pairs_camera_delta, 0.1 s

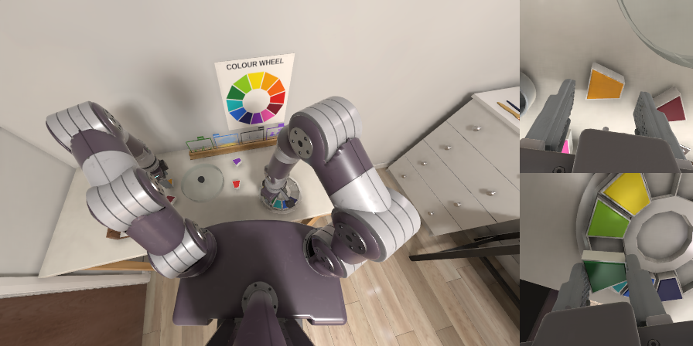R 52 106 734, 0 49 87, 70 -62 36, 38. L -430 30 792, 0 49 87, 51 75 -42, 60. Base. Head 0 60. Camera 1560, 0 -50 -87

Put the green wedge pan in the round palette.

R: position x=-1 y=+3 z=+9 rotation rx=-0.1 ry=-0.2 rz=-0.4 grip=-6 | L: position x=+1 y=+4 z=+8 rotation rx=-0.1 ry=+0.8 rz=+1.2
